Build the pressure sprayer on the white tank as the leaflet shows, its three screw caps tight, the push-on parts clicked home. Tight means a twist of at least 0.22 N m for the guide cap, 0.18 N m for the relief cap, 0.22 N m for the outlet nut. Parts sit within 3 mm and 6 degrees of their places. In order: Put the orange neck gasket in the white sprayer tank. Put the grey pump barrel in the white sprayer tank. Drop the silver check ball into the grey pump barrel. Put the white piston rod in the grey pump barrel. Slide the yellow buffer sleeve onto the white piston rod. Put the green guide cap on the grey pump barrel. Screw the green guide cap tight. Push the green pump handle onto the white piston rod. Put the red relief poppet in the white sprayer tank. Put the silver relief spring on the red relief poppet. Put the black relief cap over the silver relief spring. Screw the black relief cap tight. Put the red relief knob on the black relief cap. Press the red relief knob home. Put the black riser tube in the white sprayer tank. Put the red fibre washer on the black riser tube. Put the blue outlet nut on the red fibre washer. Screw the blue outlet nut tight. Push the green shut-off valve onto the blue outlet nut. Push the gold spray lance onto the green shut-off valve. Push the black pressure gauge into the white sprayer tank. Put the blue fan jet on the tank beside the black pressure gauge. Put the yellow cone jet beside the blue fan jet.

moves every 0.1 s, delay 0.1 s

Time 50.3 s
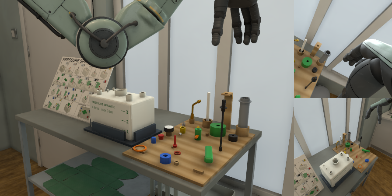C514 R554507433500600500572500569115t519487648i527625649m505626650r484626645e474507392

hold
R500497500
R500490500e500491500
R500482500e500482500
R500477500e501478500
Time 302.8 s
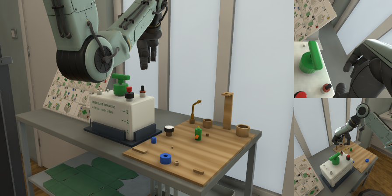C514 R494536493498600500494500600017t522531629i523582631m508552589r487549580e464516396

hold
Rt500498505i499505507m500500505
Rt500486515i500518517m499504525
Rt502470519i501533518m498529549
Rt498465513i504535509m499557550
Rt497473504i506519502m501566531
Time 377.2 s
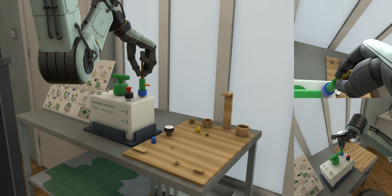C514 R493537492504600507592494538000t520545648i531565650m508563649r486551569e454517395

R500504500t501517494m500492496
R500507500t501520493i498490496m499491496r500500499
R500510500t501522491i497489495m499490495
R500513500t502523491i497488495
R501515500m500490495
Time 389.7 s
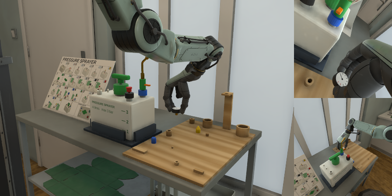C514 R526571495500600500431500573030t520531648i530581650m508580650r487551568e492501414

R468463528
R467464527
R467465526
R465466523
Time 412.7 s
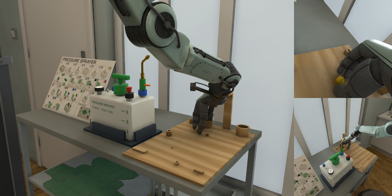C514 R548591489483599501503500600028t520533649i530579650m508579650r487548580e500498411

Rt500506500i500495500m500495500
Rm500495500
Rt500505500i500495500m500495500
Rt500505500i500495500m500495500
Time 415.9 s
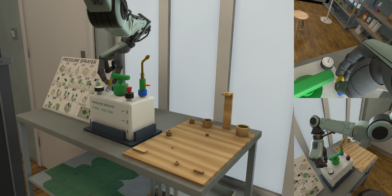C514 R458549516499599483400500505009t520542649i531571650m508570650r487552567e470486446

hold
hold
hold
R502506500500500502500
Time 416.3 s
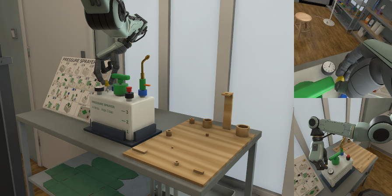C514 R457549515499598482400500503009t520542649i531571650m508570650r487552567e468487445

R503512501499500503500
R503512501499500503500
R502509501
R501509499
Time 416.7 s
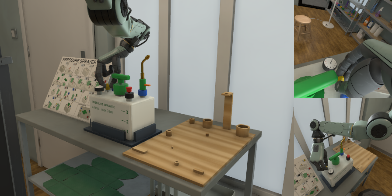C514 R457554515495598481400496502009t520542649i531571650m508570650r487552567e470484448

R500508499
hold
R500501500
hold
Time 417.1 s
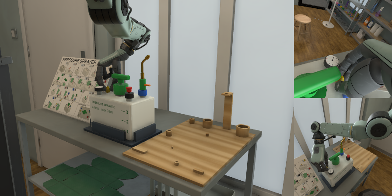C514 R457556515495598482400496502009t520542649i531571650m508570650r487552567e471484448

hold
Rt501505499i499496499m500497499
Rt500502500i500499500m500499500
Rt500499500i500501500m500501500
hold
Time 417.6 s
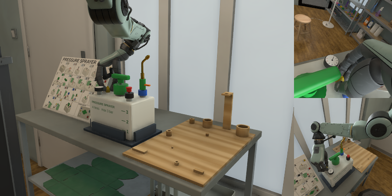C514 R457556515495598482400496502010t520541649i531571651m509570650r487552567e470484448

Ri500501500m500501500
Rt500499500i500501500m500502500
Rt500497500i500503500m500504500
Rt500493499i500507499m500509500r500498503
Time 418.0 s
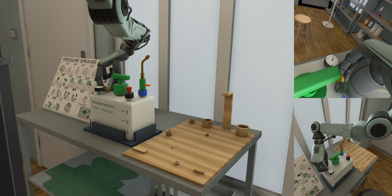C514 R457556515495598482400496502013t520540649i531573651m508571650r487552567e470484448

Rm500510500r500497507
Rt500497500i500503500r500497508
R500498500m499504500r500498507
R500489500r500500505
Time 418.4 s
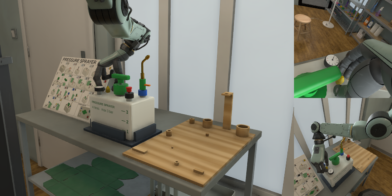C514 R457556515495598482400496503027t519534648i531579650m508581650r487549575e470484448

R500481501m500498500r500500504
R500482508m500497500
R500488514m500497500
R500494512m500498500
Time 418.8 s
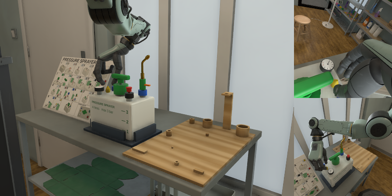C514 R457550517496598482400496503026t520534649i531578650m508580650r487548579e470483449

hold
hold
hold
R492492502502501499500t500498500i500502500m500502500
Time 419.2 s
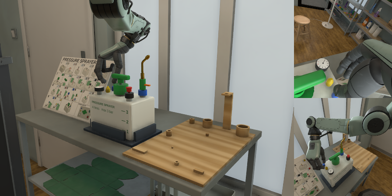C514 R457549519496598481400496502025t520534649i531578650m508578650r487548580e471479452

R482483505503501499500t500495500i500505500m500505500
R471475507504500499500t500491500i500508500m500508500
R465469509505500499500t500490500i500510500m500510500
R462466509506500499500t500489500i500511500m500511500
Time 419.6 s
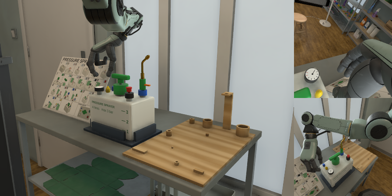C514 R448540522497599487400497503038t519528649i531585650m508585650r487548580e467483450

R463466510506500499500t500489500i500511500m500511500
R463467510505500499500t500489500i500511500m500511500
R464467510505500499500t500489500i500511500m500511500
R470473508505500499500t500489500i500511500m500511500
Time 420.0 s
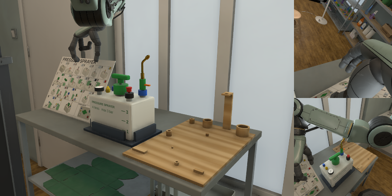C514 R432525527499600496400500503066t519514649i531599650m508599650r487548580e458485449

R478480505504500500500t500488500i500510499m500511500
R489490502t500488500i500510499m500511500
R498497500t500489500i500511500m500511500
Rt500489499i500511500m500510500
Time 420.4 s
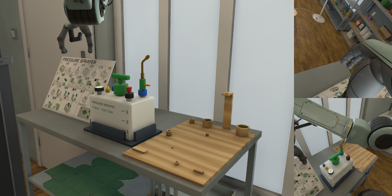C514 R424518529500600500400500503095t519499649i531613650m508613650r487548580e453484451

Rt500490499m500510500
Ri500506499m500507500
R499500500
hold
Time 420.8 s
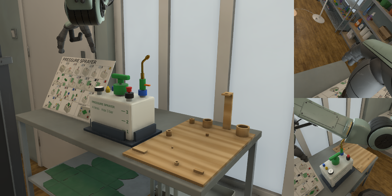C514 R424518529500600500400500503115t519487647i531625649m508625650r487548580e453484451

hold
hold
hold
hold
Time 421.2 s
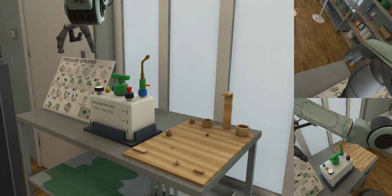C514 R424518529500600500400500503115t519487647i531625649m508625650r487548580e453484451

hold
hold
hold
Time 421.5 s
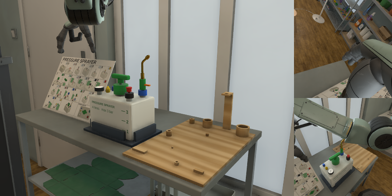C514 R424518529500600500400500503115t519487647i531625649m508625650r487548580e453484451

hold
hold
hold
hold
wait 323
done
